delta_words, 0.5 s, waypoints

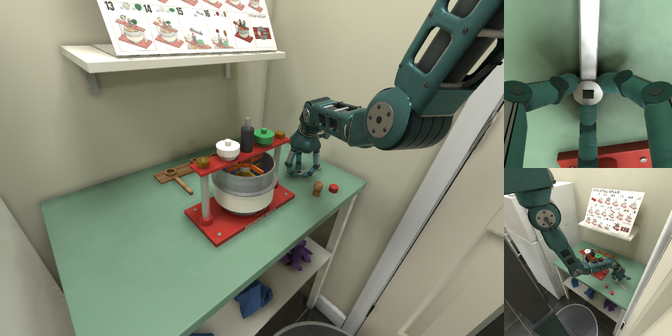R 184 422 659, 0 100 0, -1 0 -100, 23, tips 0 -19 152, 17 10 152, -17 10 151. Base. Camera 1237, 3 53 84, 100 -6 0

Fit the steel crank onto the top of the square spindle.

R up 50 near 6 tipleft 1 close 16t500524486i470482478m530483479 B500500500
